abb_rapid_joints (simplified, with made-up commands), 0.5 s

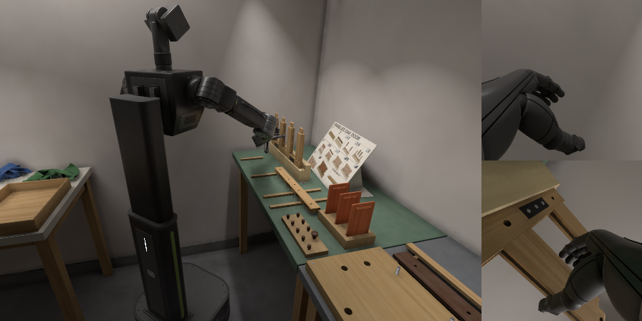R joints 55 27 -90 61 -45 -51 31, 713 -242 175, 72 -69 4, 69 72 -9, 62, tips 12 1 105, 17 77 106, 3 76 106, -11 77 103, -24 78 91. L joints -3 32 -15 137 127 45 -64, 499 220 415, 95 -29 -12, -29 -66 -69, 62, tips 13 -2 104, 18 -77 105, 3 -77 106, -11 -78 102, -23 -78 91. Torso joints 922. Base. Camera -688 -805 640, 78 48 -39, 52 -85 0
T_ROB_R: MoveAbsJ [55.0,27.5,-89.7,60.9,-45.3,-51.2,31.2], v10, fine, tool0;
T_ROB_R: g_MoveTo 62.3;
T_ROB_R: Set_thumb [12.1,1.3,104.6];
T_ROB_R: Set_index [17.3,76.6,105.5];
T_ROB_R: Set_middle [2.9,75.8,105.6];
T_ROB_R: Set_ring [-10.8,76.6,102.5];
T_ROB_R: Set_little [-24.3,77.8,90.8];
T_ROB_L: MoveAbsJ [-2.7,32.1,-15.1,137.2,127.4,45.3,-64.4], v10, fine, tool0;
T_ROB_L: g_MoveTo 62.1;
T_ROB_L: Set_thumb [12.7,-2.1,104.4];
T_ROB_L: Set_index [17.8,-76.6,105.3];
T_ROB_L: Set_middle [3.3,-77.0,105.5];
T_ROB_L: Set_ring [-10.6,-77.5,102.3];
T_ROB_L: Set_little [-22.8,-77.6,90.8];
Set_torso [922.4];
Set_base [0.0,0.0,0.0];

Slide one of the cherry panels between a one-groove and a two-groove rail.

T_ROB_R: MoveAbsJ [56.3,32.9,-89.9,78.6,-38.3,-59.9,20.6], v150, fine, tool0;
T_ROB_R: g_MoveTo 62.7;
T_ROB_R: Set_thumb [13.1,1.9,104.6];
T_ROB_R: Set_index [17.3,77.4,105.4];
T_ROB_R: Set_middle [3.0,76.4,105.6];
T_ROB_R: Set_ring [-10.8,76.7,102.4];
T_ROB_R: Set_little [-23.4,78.5,90.2];
T_ROB_L: MoveAbsJ [-2.8,32.0,-15.1,137.1,127.2,45.2,-64.3], v10, fine, tool0;
T_ROB_L: Set_thumb [12.7,-2.3,104.4];
T_ROB_L: Set_index [17.9,-77.3,105.3];
T_ROB_L: Set_middle [3.4,-77.4,105.5];
T_ROB_L: Set_ring [-10.6,-77.8,102.2];
T_ROB_L: Set_little [-23.0,-78.7,90.8];
Set_base [0.0,0.2,0.0];
